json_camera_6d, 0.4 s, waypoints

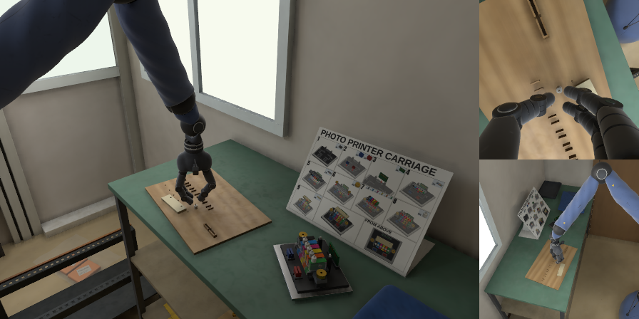R -149 124 1219, -3 88 47, -99 2 -11, 14, tips 0 -19 176, 15 17 178, -15 17 178. Base. Camera 736, -1 -88 -47
{"arm": {"position": [-0.149, 0.124, 1.219], "rotation": [0.105, 0.469, -0.877, -0.994, 0.023, -0.107], "gripper": 0.014, "thumb": [0.000, -0.019, 0.176], "index": [0.015, 0.017, 0.178], "middle": [-0.015, 0.017, 0.178]}, "base": [0.000, 0.000, 0.000]}

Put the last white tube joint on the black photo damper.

{"arm": {"position": [-0.148, 0.139, 1.225], "rotation": [-0.053, 0.470, -0.881, -0.998, -0.060, 0.028], "gripper": 0.014, "thumb": [0.000, -0.019, 0.176], "index": [0.015, 0.017, 0.178], "middle": [-0.015, 0.018, 0.178]}, "base": [0.000, 0.000, 0.000]}
